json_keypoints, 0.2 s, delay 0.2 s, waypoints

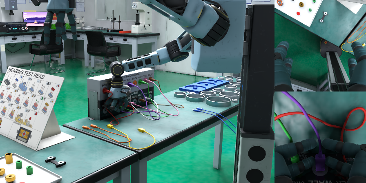R 494 -332 29, 0 0 -100, 47 88 0, 8, tips 19 -13 108, 19 11 107, -19 15 108, -19 -16 108. L 522 227 442, 0 0 -100, 0 -100 0, 112, tips 19 66 131, 19 -66 131, -19 -66 131, -19 66 131. Base. Camera 69 1251 538, 19 -95 -24, -98 -20 0
{"right": {"points": [493.8, -332.4, 148.9, 487.4, -344.0, 28.9, 500.3, -319.7, 29.0], "thumb": [18.6, -13.0, 107.9], "index": [18.6, 10.7, 107.5], "middle": [-18.6, 15.5, 107.8], "ring": [-18.6, -15.6, 108.0]}, "left": {"points": [521.8, 227.5, 562.2, 521.6, 161.6, 442.3, 521.5, 293.3, 442.2], "thumb": [18.6, 66.1, 131.0], "index": [18.6, -66.1, 131.0], "middle": [-18.6, -66.1, 131.0], "ring": [-18.6, 66.1, 131.0]}, "base": [0.0, 0.0, 0.000]}

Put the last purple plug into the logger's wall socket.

{"right": {"points": [460.5, -318.7, 168.9, 450.6, -336.9, 48.9, 470.3, -299.7, 49.0], "thumb": [18.6, -19.4, 109.6], "index": [18.6, 20.3, 109.2], "middle": [-18.6, 20.0, 109.2], "ring": [-18.6, -18.8, 109.0]}, "left": {"points": [523.3, 228.1, 562.2, 523.1, 162.2, 442.3, 522.9, 293.9, 442.2]}, "base": [-0.4, -0.3, -0.001]}
